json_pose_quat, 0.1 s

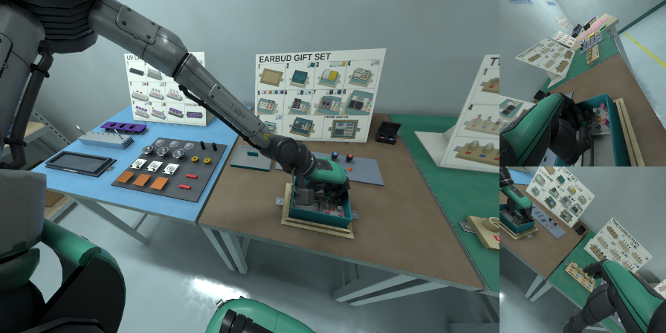R 302 -422 235, 0 0 -100, 98 21 0, 96, tips 15 -12 123, 21 106 124, 4 106 125, -13 107 122, -28 104 102. L 459 -41 39, 7 -15 -99, -45 88 -16, 1, tips 17 -34 106, 18 -57 108, 7 -44 70, -10 -41 62, -22 -40 57. Base. Camera 171 32 423, 62 30 -72, 36 -93 -8
{"right": {"position": [0.302, -0.422, 0.235], "rotation": [0.000, 0.627, 0.779, 0.000], "gripper": 0.096, "thumb": [0.015, -0.012, 0.123], "index": [0.021, 0.106, 0.124], "middle": [0.004, 0.106, 0.125], "ring": [-0.013, 0.107, 0.122], "little": [-0.028, 0.104, 0.102]}, "left": {"position": [0.459, -0.041, 0.039], "rotation": [0.015, -0.235, 0.969, -0.081], "gripper": 0.001, "thumb": [0.017, -0.034, 0.106], "index": [0.018, -0.057, 0.108], "middle": [0.007, -0.044, 0.070], "ring": [-0.010, -0.041, 0.062], "little": [-0.022, -0.040, 0.057]}, "base": [0.000, 0.000, 0.000]}

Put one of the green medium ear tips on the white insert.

{"left": {"position": [0.461, -0.041, 0.037], "rotation": [0.016, -0.235, 0.969, -0.081], "gripper": 0.000, "thumb": [0.017, -0.036, 0.105], "index": [0.018, -0.055, 0.107], "little": [-0.021, -0.039, 0.057]}}
